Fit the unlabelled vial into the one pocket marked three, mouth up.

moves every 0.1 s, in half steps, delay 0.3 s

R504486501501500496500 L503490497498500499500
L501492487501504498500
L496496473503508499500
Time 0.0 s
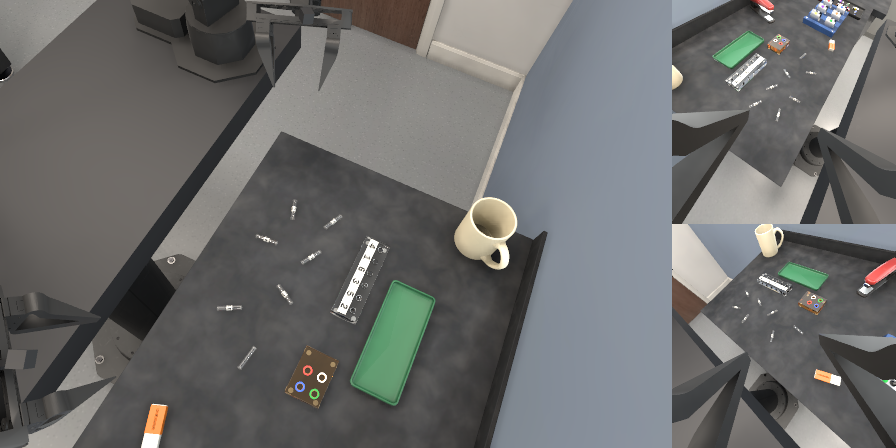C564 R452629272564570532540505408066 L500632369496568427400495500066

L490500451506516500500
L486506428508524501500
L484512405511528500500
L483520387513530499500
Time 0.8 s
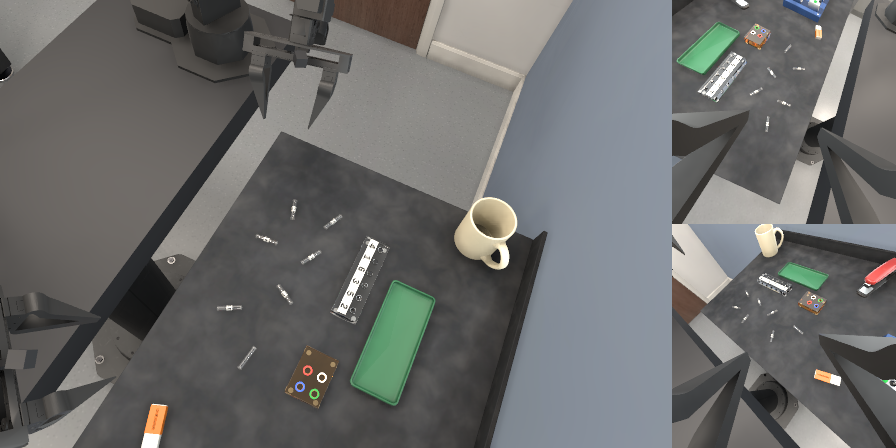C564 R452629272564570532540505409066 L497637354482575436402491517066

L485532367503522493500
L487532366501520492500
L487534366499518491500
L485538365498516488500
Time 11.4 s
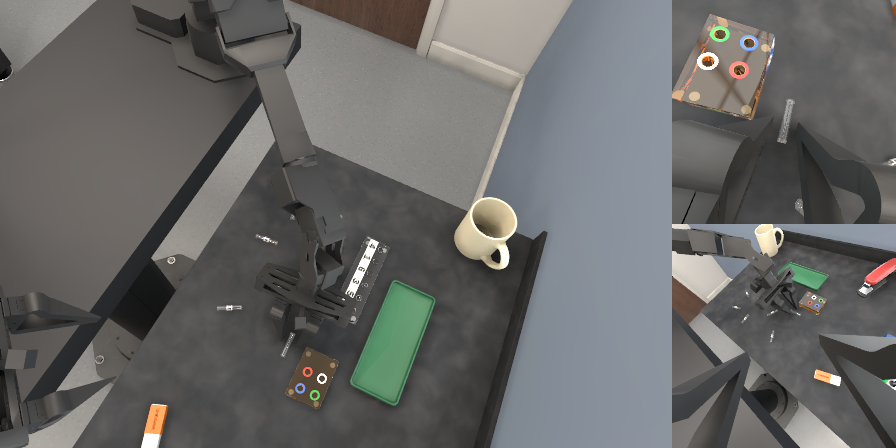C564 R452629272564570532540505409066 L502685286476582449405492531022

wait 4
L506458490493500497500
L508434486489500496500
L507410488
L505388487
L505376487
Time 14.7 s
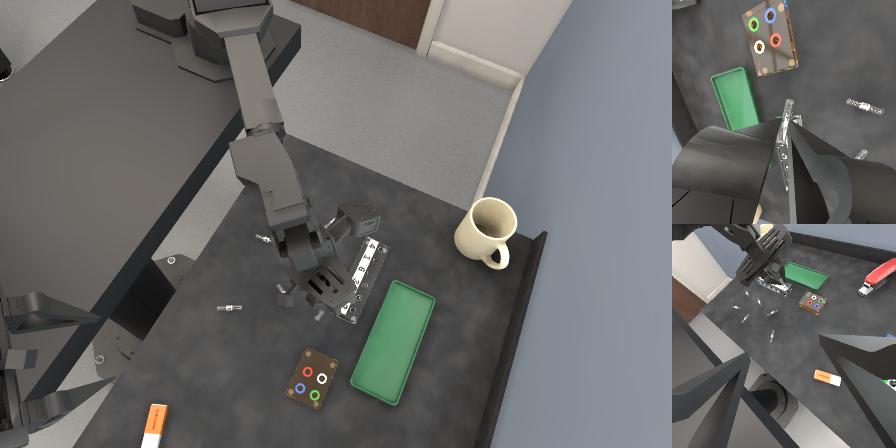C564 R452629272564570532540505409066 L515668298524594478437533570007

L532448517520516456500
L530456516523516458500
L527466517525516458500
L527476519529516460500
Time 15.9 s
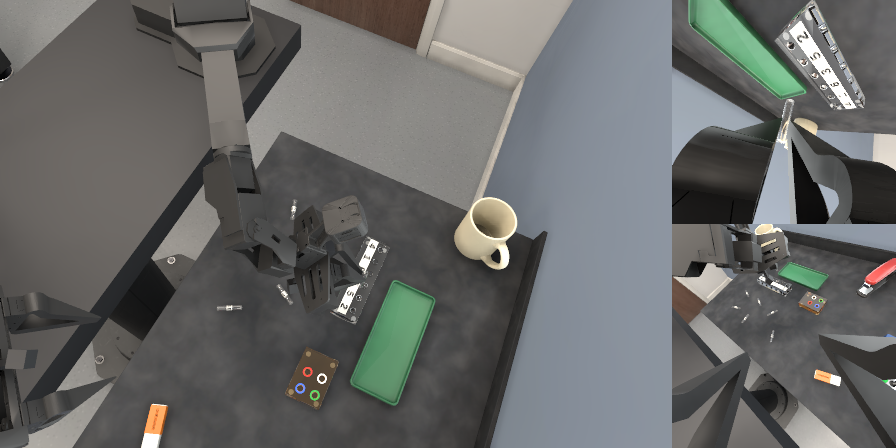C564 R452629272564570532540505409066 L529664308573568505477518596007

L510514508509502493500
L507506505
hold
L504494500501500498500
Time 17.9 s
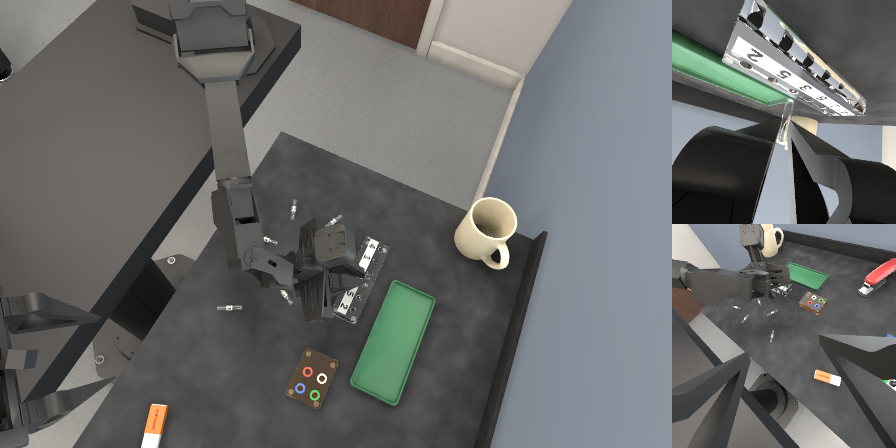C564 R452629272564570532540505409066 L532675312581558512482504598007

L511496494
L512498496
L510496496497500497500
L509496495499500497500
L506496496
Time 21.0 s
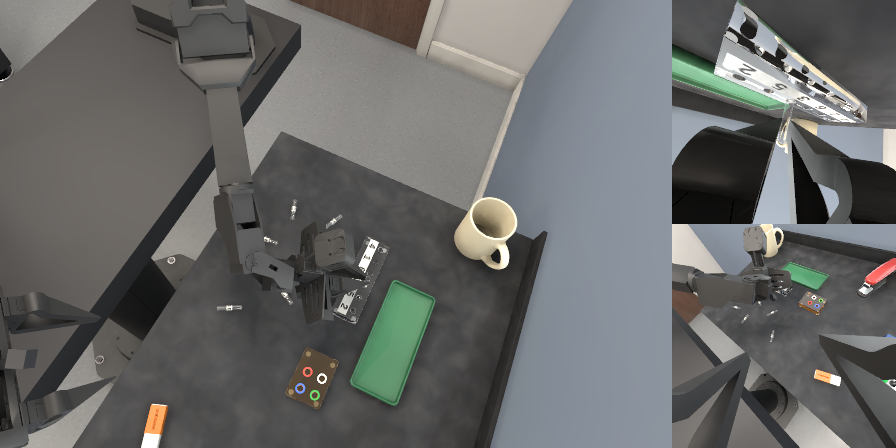C564 R452629272564570532540505409066 L533678312582556513483503598007

L501496498
L501498498
hold
hold
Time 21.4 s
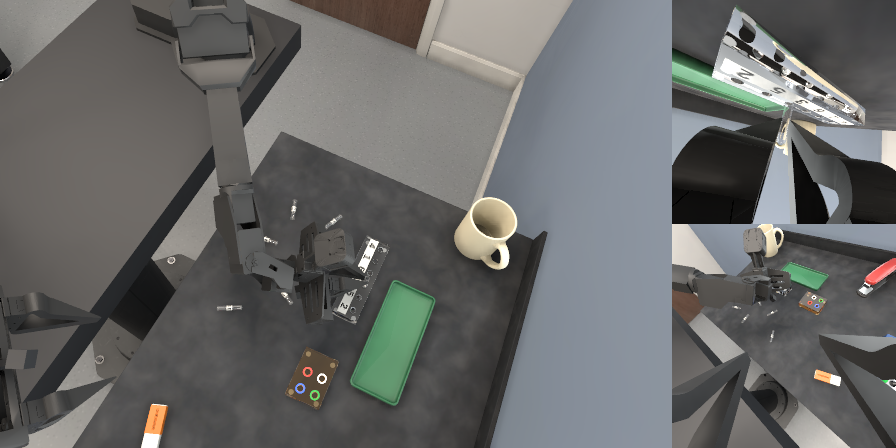C564 R452629272564570532540505409066 L533679313581557513482503598007

hold
L501496496
L501500496
L501504496
L500502494
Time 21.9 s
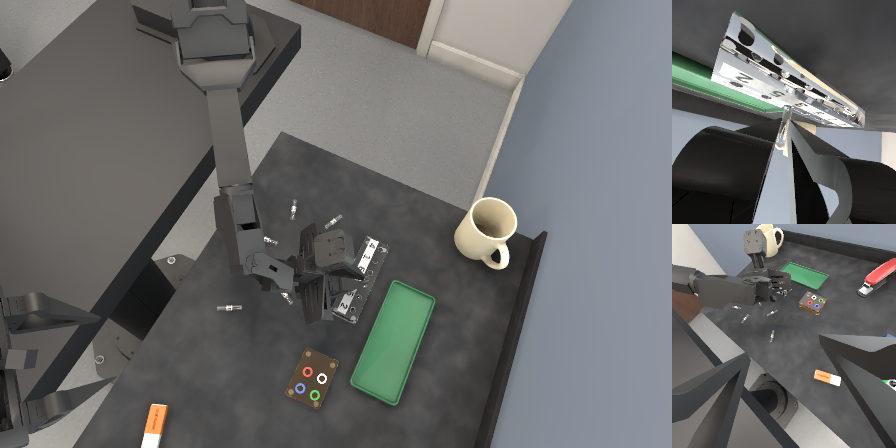C564 R452629272564570532540505409066 L533679313581557513482503598007

L502500494
L502498494
hold
hold
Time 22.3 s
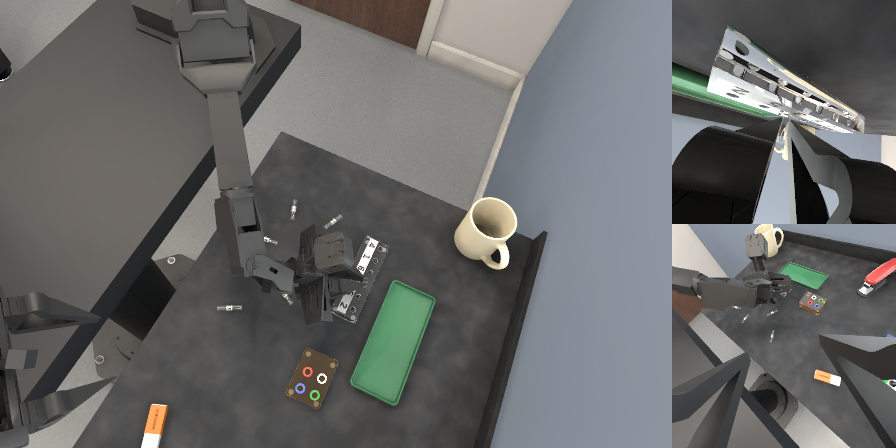C564 R452629272564570532540505409066 L533681313581557514482502598007

L502496494496500500515
hold
hold
hold
L500480494496500499500
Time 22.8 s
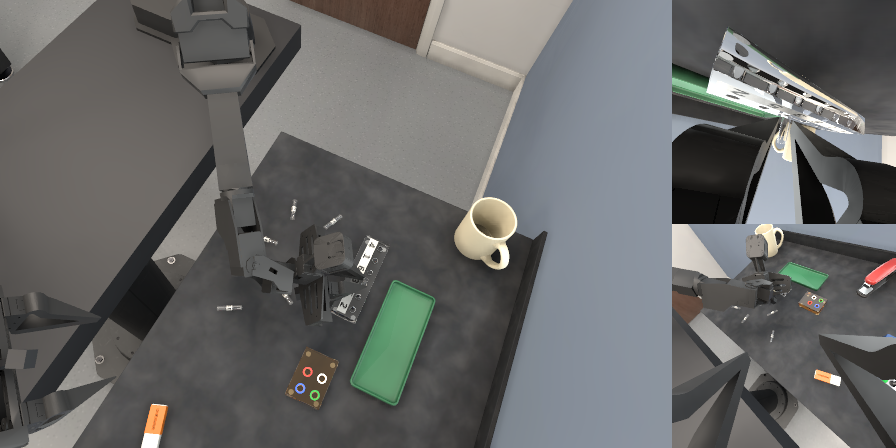C564 R452629272564570532540505409066 L533682313581557513482502598021

L499462491493500497500
L492442488
L479420487
L465394484492500499540
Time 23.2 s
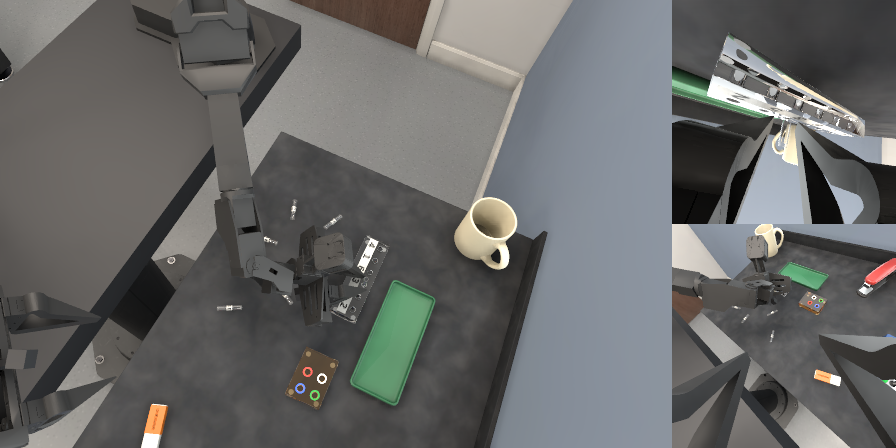C564 R452629272564570532540505409066 L532682313581557513482503598022

L452370479490500498540
L448362479488502497529
L451362478
L458370481488500497500
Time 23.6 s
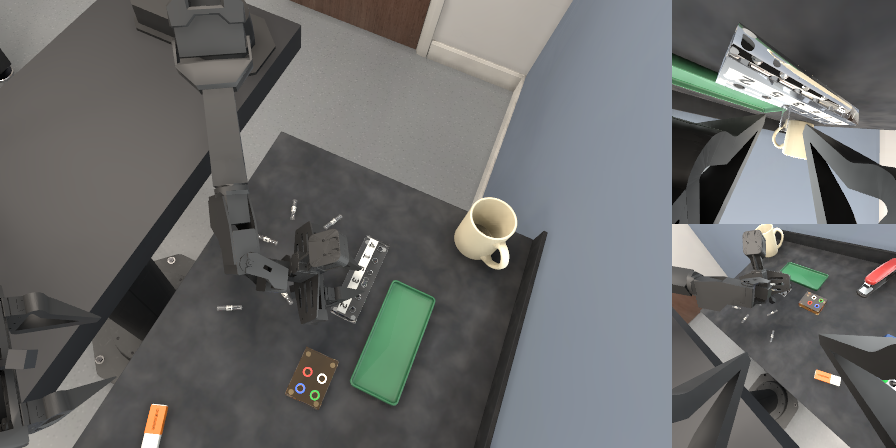C564 R452629272564570532540505409066 L530677313581557514482501598052

L470384484
L481404488
hold
L495436491
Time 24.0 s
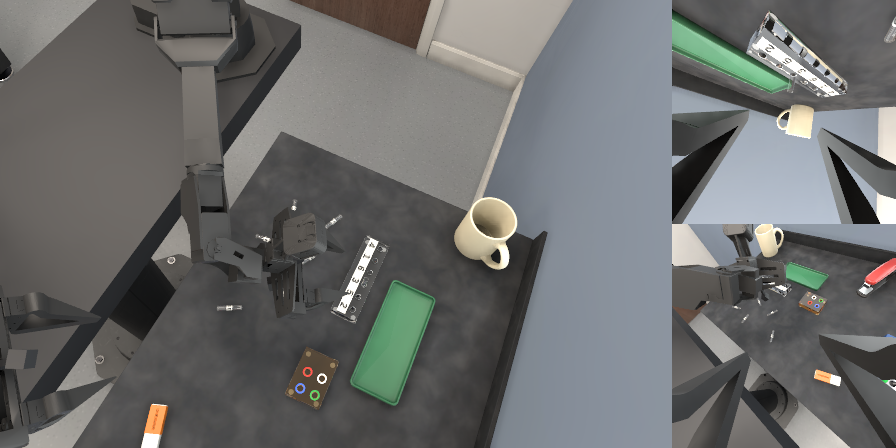C564 R452629272564570532540505409066 L522664311581557514482501598066

hold
L497446490
hold
hold
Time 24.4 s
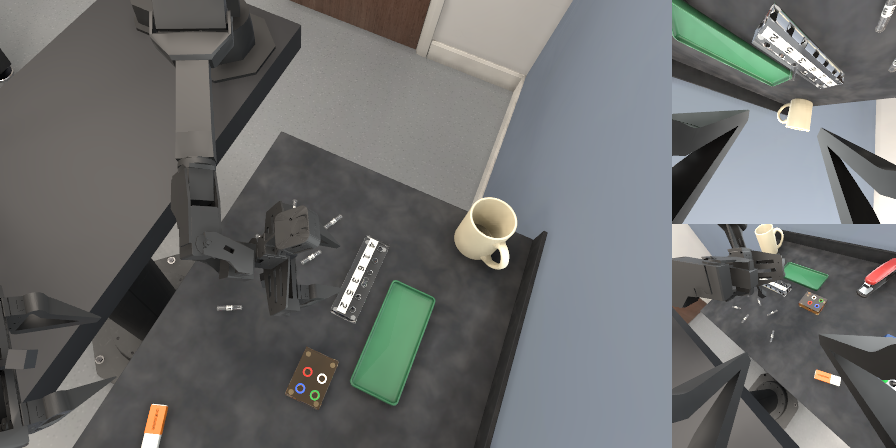C564 R452629272564570532540505409066 L520660311581557514482501598066

hold
hold
hold
hold
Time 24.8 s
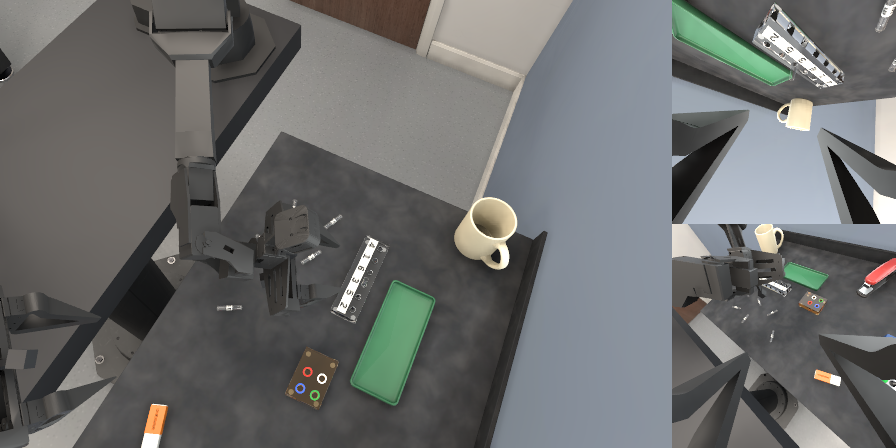C564 R452629272564570532540505409066 L520660311581557514482501598066

hold
hold
hold
hold
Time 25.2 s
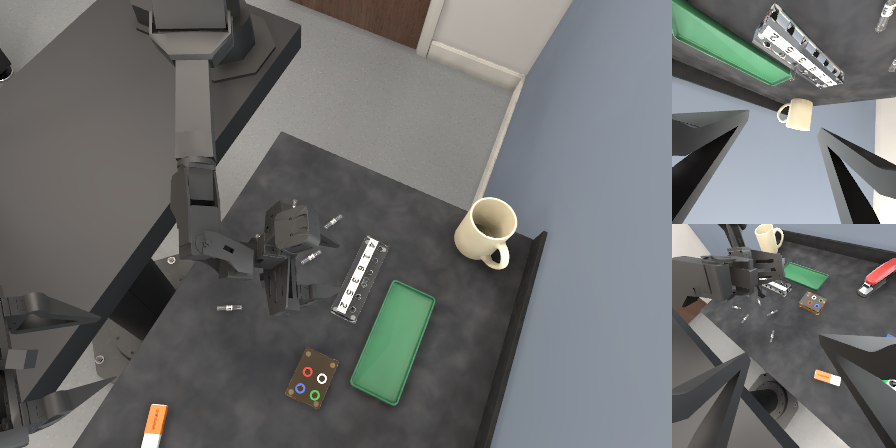C564 R452629272564570532540505409066 L520660311581557514482501598066

done
